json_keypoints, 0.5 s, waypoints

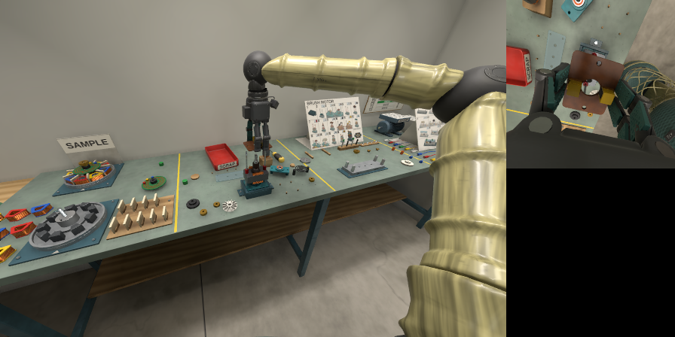R 678 -190 224, 0 0 -100, -100 -6 0, 71. Base. Head -15 33. Camera 137 -24 479, 81 -22 -54, -27 -96 0
{"arm": {"points": [678.0, -189.5, 344.3, 723.8, -187.2, 224.4, 632.7, -192.8, 224.2]}, "base": [0.0, 0.0, 0.000], "head": [-0.270, 0.575]}

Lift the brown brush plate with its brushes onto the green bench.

{"arm": {"points": [661.4, -275.1, 355.6, 702.6, -273.1, 235.8, 621.2, -278.0, 235.4]}, "base": [0.2, 0.0, 0.000], "head": [-0.272, 0.575]}
